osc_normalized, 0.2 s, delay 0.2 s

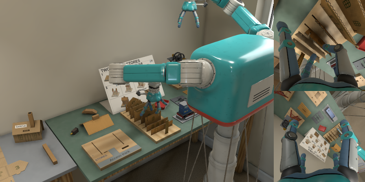R 446 -150 538, 0 0 -100, 0 100 0, 126, tips 0 -73 123, 72 0 123, 0 72 123, -72 0 123. L 373 172 110, 0 0 -100, 100 -2 0, 28, tips 0 21 123, 92 0 112, 0 -20 123, -92 0 112. Base. Camera -606 1023 931, 71 -53 -47, -61 -79 -2

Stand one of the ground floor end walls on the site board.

[0.000, 0.000, 0.000, 0.000, 0.000, 0.000, -1.00, 0.000, 0.000, 0.000, 0.000, 0.000, 0.000, 0.000, 0.000, 0.000, 0.000, 0.000, 0.000, 0.016, 0.001, -0.100, 0.000, 0.000, -0.014, 0.73, 0.000, -0.006, 0.000, 0.000, 0.000, 0.000, 0.000, 0.006, 0.000, 0.000, 0.000, 0.000, 0.000, 0.000, 0.000]
